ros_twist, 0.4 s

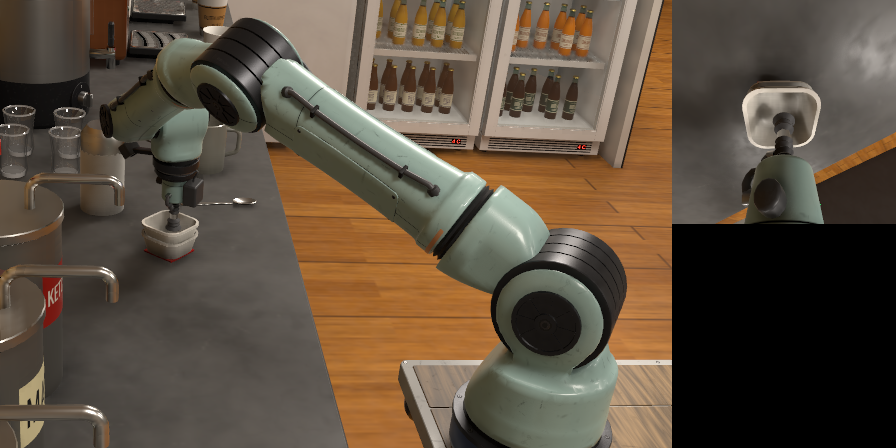R 634 -644 44, -1 -11 -99, -44 -89 10, 40. Camera 685 769 735, -19 -88 -42, -98 16 11

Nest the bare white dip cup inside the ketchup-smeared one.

twist: {linear: {x: -0.043, y: 0.065, z: 0.151}, angular: {x: -0.44, y: -0.41, z: 0.03}}
gripper: {position: 0.040}
